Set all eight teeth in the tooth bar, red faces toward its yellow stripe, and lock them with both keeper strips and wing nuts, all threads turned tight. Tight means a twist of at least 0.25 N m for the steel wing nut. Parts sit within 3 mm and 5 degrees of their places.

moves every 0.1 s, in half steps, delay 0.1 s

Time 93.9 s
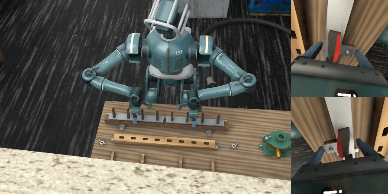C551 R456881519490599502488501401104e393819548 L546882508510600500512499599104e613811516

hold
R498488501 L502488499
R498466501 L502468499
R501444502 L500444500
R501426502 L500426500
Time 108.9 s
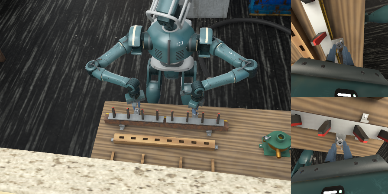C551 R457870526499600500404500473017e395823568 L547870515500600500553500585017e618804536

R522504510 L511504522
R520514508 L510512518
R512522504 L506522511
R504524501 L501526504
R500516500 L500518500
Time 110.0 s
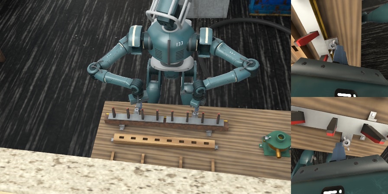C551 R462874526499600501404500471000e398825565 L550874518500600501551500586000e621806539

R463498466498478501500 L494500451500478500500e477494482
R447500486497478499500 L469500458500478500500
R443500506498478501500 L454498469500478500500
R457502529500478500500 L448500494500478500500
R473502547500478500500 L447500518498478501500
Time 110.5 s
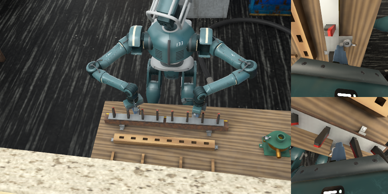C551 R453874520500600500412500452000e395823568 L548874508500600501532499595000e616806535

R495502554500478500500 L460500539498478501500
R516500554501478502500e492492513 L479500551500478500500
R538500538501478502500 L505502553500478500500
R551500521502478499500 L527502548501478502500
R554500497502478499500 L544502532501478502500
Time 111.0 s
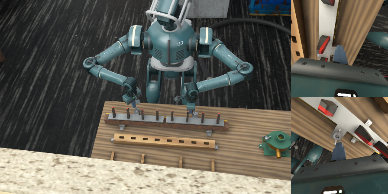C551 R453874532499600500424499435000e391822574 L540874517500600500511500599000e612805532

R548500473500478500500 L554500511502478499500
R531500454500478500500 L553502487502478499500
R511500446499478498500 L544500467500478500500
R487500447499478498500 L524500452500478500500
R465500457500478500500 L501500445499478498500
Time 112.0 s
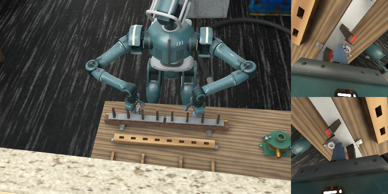C551 R453874520499600500456500410000e394821569 L548875508500600501472499596000e615806534

R509502554500478500500 L471502547500478500500
R532500544500478500500 L495500554500478500500
R547500529502478499500 L518500553500478500500
R554500503502478499500 L540502537500478500500
R553500480502478499500 L552502518501478502500
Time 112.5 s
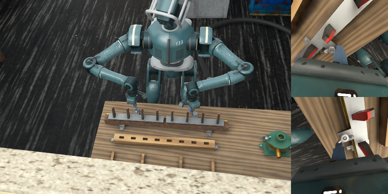C551 R454875532500600499475499403000e392821573 L540875517500600501454500589000e613806533

R540500461500478500500 L556502496503478501500
R519498449500478500500 L548500473502478499500
R492500446499478498500 L529500454499478498500
R473500450499478498500 L511500444499478498500
R454500471498478501500 L485500448500478500500
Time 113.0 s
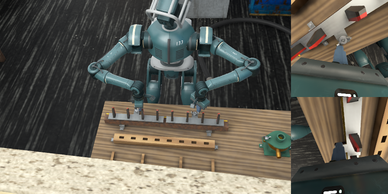C551 R462875523500600501498501400000e399822563 L553875516500600501434499576000e623807540

R444500491498478501500e487494517 L463500458500478500500e460494467
R448500515498478501500e466492539 L449500479500478500500
R457502535500478500500 L445498499498478501500
R479500551500478500500 L453498524498478501500
R502502556500478500500 L466500543498480501500
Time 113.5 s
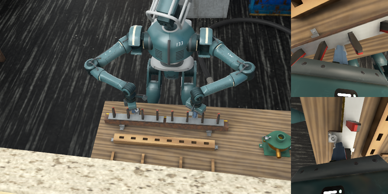C551 R450875523500600500519500402000e393820571 L544875508500600501420499560000e613806533

R525502549501478502500 L488502552500480500500
R543500534501478502500 L511502553500478500500
R554500510502478499500 L535502541500478500500
R556500490502478499500 L549500528502478499500
R542500467500478500500 L553500501502478499500
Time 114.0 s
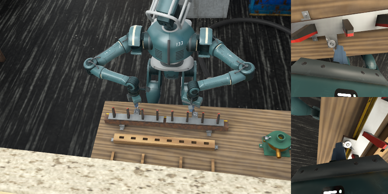C551 R457875532499600500539500408000e393821571 L543875520500600500410500543000e615807534

R524500452499478498500 L548502480500478500500e537494530
R503500444499478498500 L537502460500478500500
R481500449500478500500 L518500448500478500500
R461500471500478500500 L490500451502478499500
R453500490498480501500 L468500462500480500500
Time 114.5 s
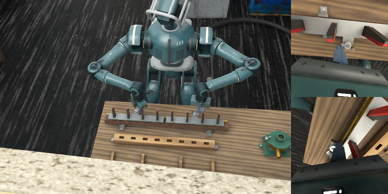C551 R461875522499600501557501418000e399821563 L553875514499600501403499523000e622806540

R466500499498488501500 L472500480497488499500
R485500501
hold
hold
R500488500 L502488499
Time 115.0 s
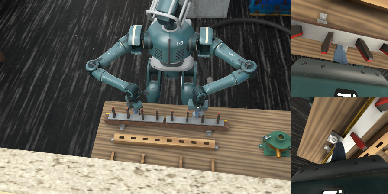C551 R455875520499600500565501424000e396820567 L549875509500600501401500514000e617807536

R500476500 L502476499
R503476509 L496476508
R504484520500500500540 L493482517500500500540
R506492523500500500540 L490490522500500500540
R506498523500500500540 L489498523502500499540
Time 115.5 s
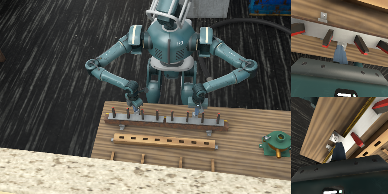C551 R455871522499600500565501424000e395819567 L548871511500600500401500514000e618805536

R504508518500500500535 L492508515502500499536
R503516509 L494516508
R501524504 L499526503
R500530500 L501530502
R499528498 L500528500
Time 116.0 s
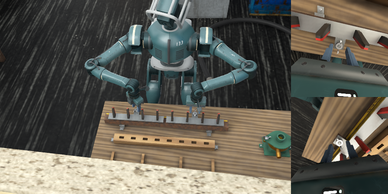C551 R456873526499600500565500424044e395820568 L546874514500600501401500514044e617806535

R500522500 L498522501
R500512500 L500512500
hold
L500500500
R500500500500500500460 L500500500501500502460
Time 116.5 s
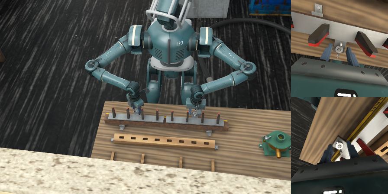C551 R456878526499600500565500424044e395822569 L546878514500600501401500514044e617808535

R500500500500500500460 L500500500501500502460
R500500500500500500460 L500500500500500500460
L500500500500500500464
hold
hold
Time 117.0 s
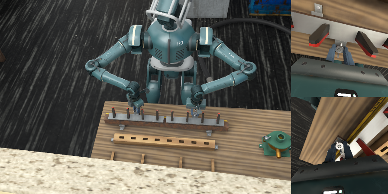C551 R456878526499600500565500424024e395822569 L547878514500600501401500514025e617808535

hold
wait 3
R500502500500546500500e498500501 L499500498500544500500e497492499
R500502500502590499500 L499502498500590500500
R500502500502608499500 L499502498500608500500
R500502500500608500500 L499502498500608500500
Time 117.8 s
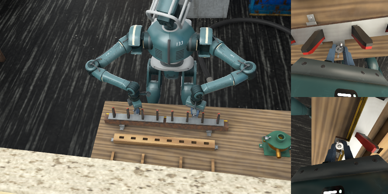C551 R456878526500600500528500404024e395822569 L546878514500600501415499553024e617808535

R500502500500608500500 L499502498500608500500e500492500
R499502498500608500500 L499502498500608500500
R499502498500610500500 L501502497500610500500
R499502498502606499500 L501502497501606502500
R499502498502606499500 L501502497501606502500
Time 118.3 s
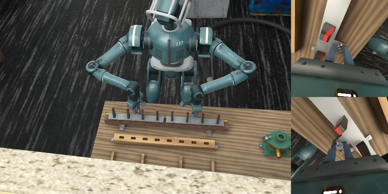C551 R456878526499600500441499419024e395825569 L546879515500600501491499600024e616807535

R499502498500610500500 L501502497500610500500e500492500
R499502498500610500500 L501500496500610500500
R499502498500610500500 L501500496500608500500
R499502498500608500500e500506500 L501500496500606500500
R499500498500604500500 L499500496498606501500
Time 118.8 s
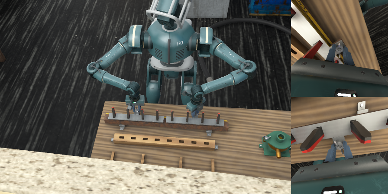C551 R456878526499600500401499517023e396828570 L547879515500600502585499553023e616806535

R500500500502586499500 L497500499498588501500e500494500
R500500500502564499500 L497500499500562500500
R500500500500536500500 L497500499500536500500
hold
hold
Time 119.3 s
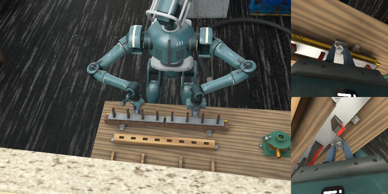C551 R456878526499600501425499566024e396829569 L547879514500600501600500500024e616805535

R499500498500506500526 L499500498500504500526
hold
hold
hold
hold
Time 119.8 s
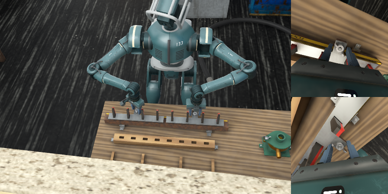C551 R456878526499600501427499568045e396829569 L546879514500600501600500498044e616805535

hold
R500498500500500500503 L500498500
R501478502 L500478500
R501454502500500500507 L501454502500500500507
R499434503 L501434502
R497426505500500500509 L504428505500500500505
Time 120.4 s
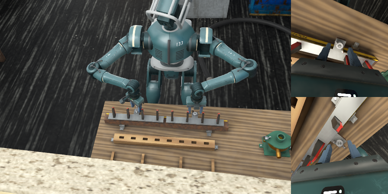C551 R456872526499600501427499569050e396827569 L547872514500600501600500498057e617803536

R492422515e486454503 L511422513
R489424529e482444510 L521424525
R481430544e475450525 L531430536499500498500
R477440552e470452537 L536442545
R482456546e474460536 L532456540
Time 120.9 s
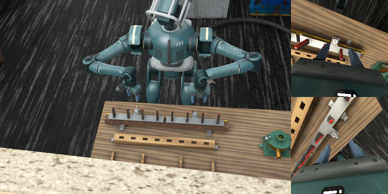C551 R454853532499600500427499569059e392815571 L551853519500600500600500498060e622796541

R488470534 L523470526
R493486517 L511486513
hold
hold
hold
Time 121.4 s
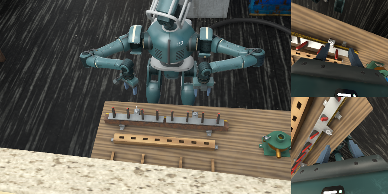C551 R450846539499600500427499569059e388809577 L555846526500600501600500497060e627794547

hold
hold
hold
hold
hold
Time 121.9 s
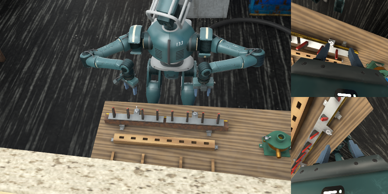C551 R450846539499600501427499569059e389809576 L555846526500600501600500498060e627794547

hold
hold
hold
hold
hold
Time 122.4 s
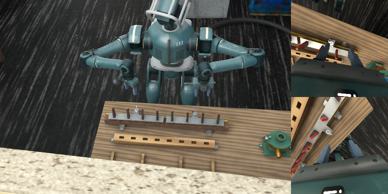C551 R450846539499600501427499569059e389809576 L555846526500600501600500498060e627794547

done
